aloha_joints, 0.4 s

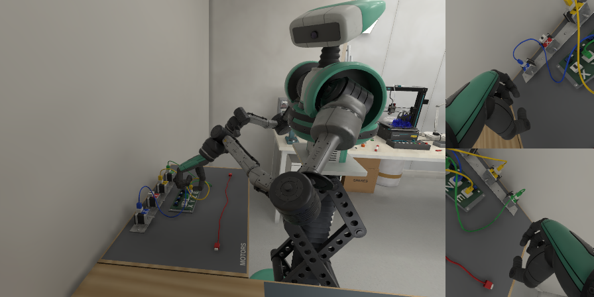R joints 11 42 -33 132 6 -94 39, 389 -202 138, -1 -27 -96, 100 2 -1, 11, tips 18 29 107, 18 66 108, 6 43 74, -10 41 66, -21 39 60. L joints 32 42 -51 120 12 -91 47, 447 170 138, 2 27 -96, -100 3 -1, 11, tips 18 -28 106, 18 -66 108, 7 -43 74, -10 -41 65, -21 -39 59. Torso joints 381. Base. Camera 269 892 562, 9 -94 -34, -99 -10 2
[0.558, 0.729, -0.883, 2.095, 0.210, -1.594, 0.814, 0.11, 0.018, -0.028, 0.106, 0.018, -0.066, 0.108, 0.007, -0.043, 0.074, -0.010, -0.041, 0.065, -0.021, -0.039, 0.059, 0.189, 0.741, -0.583, 2.306, 0.112, -1.633, 0.677, 0.11, 0.018, 0.029, 0.107, 0.018, 0.066, 0.108, 0.006, 0.043, 0.074, -0.010, 0.041, 0.066, -0.021, 0.039, 0.060, 0.381, 0.000, 0.000, 0.000]

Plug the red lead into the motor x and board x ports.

[0.519, 0.836, -1.014, 2.230, 0.013, -1.791, 0.774, 0.11, 0.018, -0.028, 0.106, 0.017, -0.066, 0.108, 0.007, -0.043, 0.074, -0.010, -0.041, 0.065, -0.021, -0.039, 0.059, 0.175, 0.806, -0.738, 2.351, -0.123, -1.778, 0.640, 0.12, 0.018, 0.029, 0.107, 0.017, 0.066, 0.108, 0.006, 0.043, 0.074, -0.010, 0.041, 0.066, -0.021, 0.039, 0.059, 0.381, 0.000, 0.000, 0.000]
